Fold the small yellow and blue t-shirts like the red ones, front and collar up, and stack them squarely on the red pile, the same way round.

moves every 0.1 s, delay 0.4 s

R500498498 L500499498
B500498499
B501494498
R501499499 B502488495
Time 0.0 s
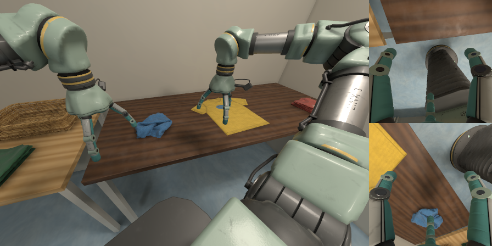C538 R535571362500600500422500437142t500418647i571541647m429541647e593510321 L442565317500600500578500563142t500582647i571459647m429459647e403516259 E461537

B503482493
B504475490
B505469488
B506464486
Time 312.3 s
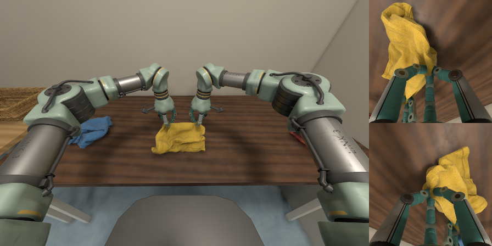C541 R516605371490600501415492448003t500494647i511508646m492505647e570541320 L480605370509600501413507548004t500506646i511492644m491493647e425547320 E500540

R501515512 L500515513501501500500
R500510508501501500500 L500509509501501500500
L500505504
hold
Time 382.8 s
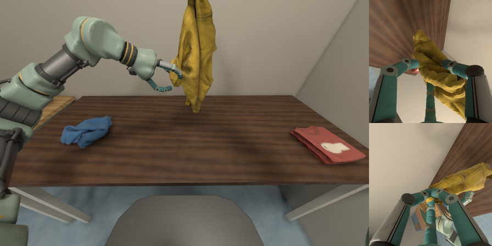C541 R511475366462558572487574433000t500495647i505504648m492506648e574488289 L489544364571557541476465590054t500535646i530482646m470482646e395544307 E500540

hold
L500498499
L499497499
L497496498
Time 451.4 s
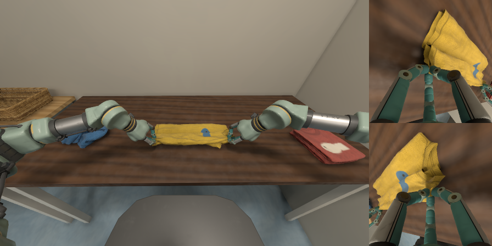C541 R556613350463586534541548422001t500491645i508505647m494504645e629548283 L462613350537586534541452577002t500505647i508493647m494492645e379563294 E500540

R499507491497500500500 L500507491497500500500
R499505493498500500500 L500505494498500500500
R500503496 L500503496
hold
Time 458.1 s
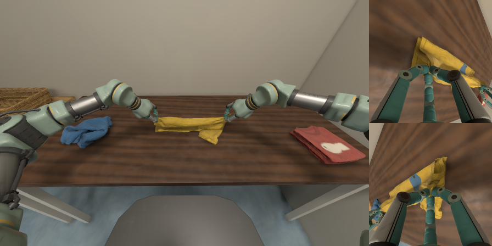C541 R556603377464582545538557427001t500491645i508505647m494504645e619546294 L462603377536582544539444573002t500505647i508493647m494492645e389560303 E500540

R500507473496499500500 L499507473497501500500
R500504472496499500500 L499504472496501500500
R500503472496500500500 L500502472496501500500
R500503472496500500500 L500503472495501500500
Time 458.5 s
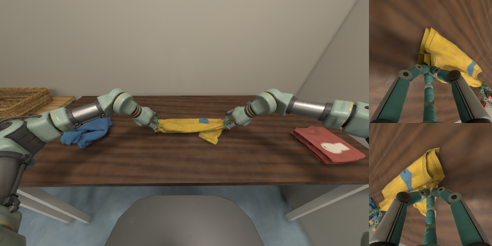C541 R556610371463583541539554426001t500491645i508505647m494504645e622548292 L462610371536584541540446574002t500505647i508493647m494492645e387563301 E500540

R500504472495499499500 L500504472495501500500
R500505473495499499500 L500506473495501500500
R499507474495499500500 L499507473495501500500
R499509474495499500500 L500509475495501500500
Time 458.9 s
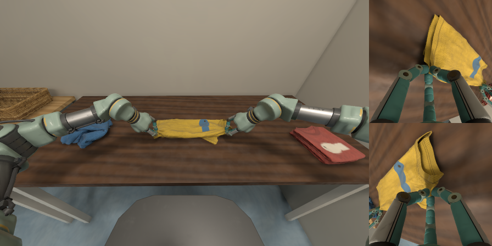C541 R556612362463585537540551424001t500491645i508505647m494504645e625549288 L462612362537585537540449576002t500505647i508493647m494492645e384563298 E500540

R500510477495499500500 L500510477495501500500
R500510481495499500500 L500510481495501500500
R500509486496499500500 L499509486
R500507490 L500506490
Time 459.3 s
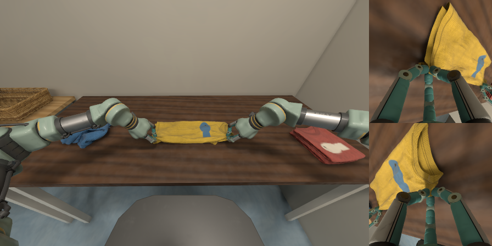C541 R556615353463587532541546421001t500491645i508505647m494504645e628549285 L462615353537587532541454579002t500505647i508493647m494492645e381564296 E500540

L500503494499500500500
L500501497
hold
hold
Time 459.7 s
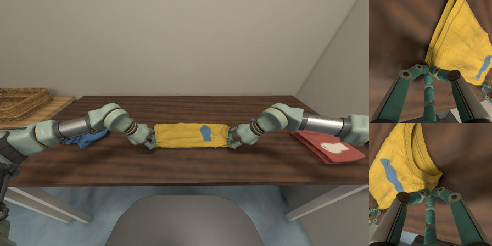C541 R556618347463589527542542419001t500491645i508505647m494504645e629551284 L462618348537589527542458580002t500505647i508493647m494492645e380566295 E500540

hold
R500499499t500528479 L499499499t500469476i463524463m532523468
R501499499t500519487i472484475m524486479 L498500499t500479484i472518475m523518479
R502500499t500501496i493496492m504498494 L497500499t500501496i493506492m503507495
R503499499t500487501i511506499m488507501 L497500499t500516500i510496499m487498501
R503499499t500485502i514508500m485509502 L496498499t500518500i513493499m484495502
R504497499t500485503i515509502m484510504 L496497499t500516501i515492502m484493503
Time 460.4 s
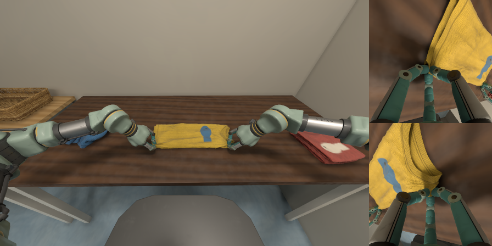C541 R556619347463589527542542419001t500491645i508505647m494504645e629551284 L462619347537589527542458581002t500506647i508493647m494492645e380566294 E500540

R504496499t500494501i507504502m493505502 L495496499t500506500i507496501m493496501
R505494499t500499500m498501500 L494495499t500500501
R508492499t500502500i499500500m501499500 L491492499m501500500
R511488499 L489488499t500499500
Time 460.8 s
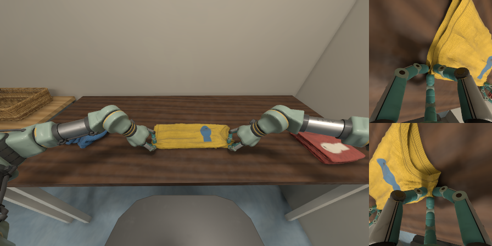C541 R557619347463589527542542419025t500478646i517510646m483510646e629551283 L461619347537589527542458581025t500522646i517490646m483490646e379566294 E500540

R514481499 L486481499
R514476499 L485476499500501501500
R512476499498502499500e501487496 L487476500499502502500
R508480498497505497500 L491479502497505504500
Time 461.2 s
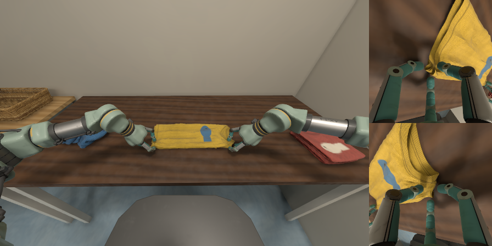C541 R560617347463589527542542419033t500476647i521512647m479512647e630550281 L458617347537589527542458581033t500524647i521488646m479488646e377565292 E500540

R505480498494508495500 L494480504495508506500
R503477496492510493500 L495477507494511508500
R502472495491512492500 L497472509493513509500
R501469493490513492500 L498470510492514510500
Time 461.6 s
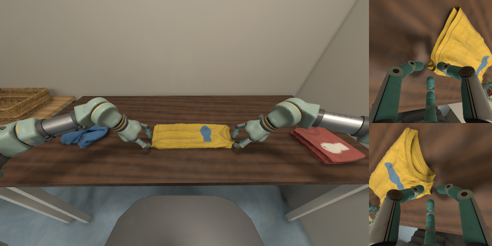C540 R564610347464589527541541418032t500476647i521512647m479512647e632546279 L454610347536590526543459580033t500524646i521488646m479488646e376560291 E500540

R500472493491515494500 L500471510493516509500
R498477493492517496500 L500476509495518508500
R498481492493518498500 L501480509497519506500
R497482491494519499500 L502482509498520505500
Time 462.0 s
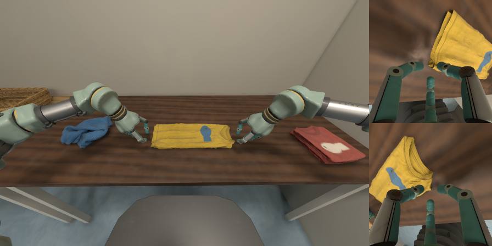C541 R566602346474594522533530411032t500476647i521512647m479512647e629539281 L452602349530594515557470576033t500524646i521488646m479488646e381551296 E500540

R496482490494519499500 L503482510498520505500
R495483489494519499500 L504482511498520506500
R494483488494519499500 L505483512498519506500
R494483488494518499500 L505483512498519506500
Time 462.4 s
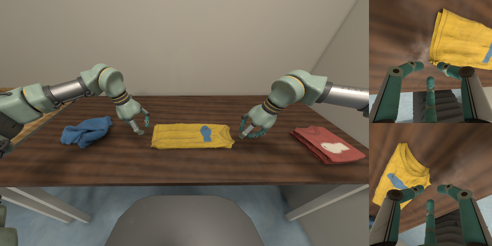C541 R566595343482597517515520403032t500476647i521512647m479512647e626534283 L452595353524597503574480564033t500524646i521488646m479488646e389543302 E500540

R494484488495517499500 L505484511498518505500
R494485489495515499500e492487504 L505485510498515504500
R495488491496511499500 L504489508499512503500
R496491493497508500500 L503491505499508502500
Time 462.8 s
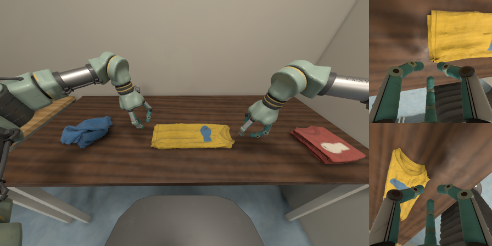C541 R564589340487598514493513401032t500476647i521512647m479512647e624530284 L453589357517598496588487545033t500524646i521488646m479488646e398536307 E500540

L501495502
R498497498500502500500 L500497500500502501500
hold
hold
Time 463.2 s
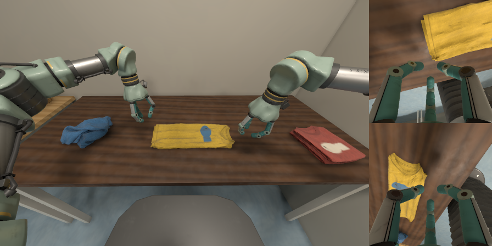C541 R563585336490599510476508403032t500476647i521512647m479512647e622526284 L455585360511599491595492529033t500524646i521488646m479488646e405531310 E500540

hold
hold
L500499499
B502499496
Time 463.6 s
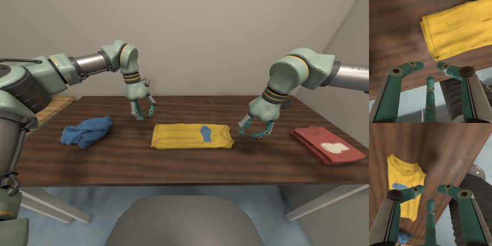C541 R562584336490599510474507404032t500476647i521512647m479512647e622526284 L455584361510599490596493526033t500524646i521488646m479488646e406531310 E500540

B507495483
B513489465
R503501501 B519484449
B523481439
B524480436
